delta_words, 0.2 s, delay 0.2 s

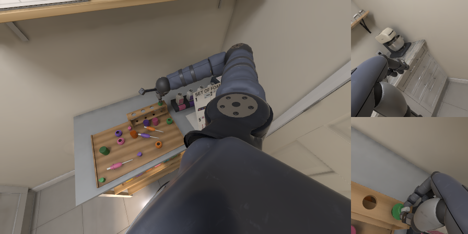R -98 549 515, 0 100 -1, -30 1 95, 0, tips 15 34 125, 16 55 126, 6 44 69, -10 41 61, -21 40 55. L -553 317 -188, -33 94 10, 90 34 -26, 96, tips 15 12 123, 21 -106 124, 4 -106 125, -13 -107 122, -28 -104 102. Base. Head -54 55. Camera 703, 0 82 57, 100 0 0

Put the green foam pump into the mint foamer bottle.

R right 3 up 86 away 2 cw 1 close 1t501505499i501494498m500500500r500500501l500499500 L right 0 B500500500 E500500
